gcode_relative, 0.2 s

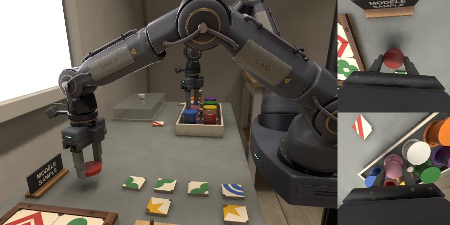R 401 -260 103, 1 -1 -100, -53 -85 0, 46. L 628 247 62, 2 0 -100, -15 -99 0, 59. Base. Camera 320 740 366, 18 -94 -29, -98 -18 -3

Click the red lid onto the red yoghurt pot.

T1 G91 G1 X0.4 Y-0.1 Z3.7
T2 G91 G1 X-24.2 Y-33.4 Z18.2 A-0.2 B-1.1 C0.0 S54.9
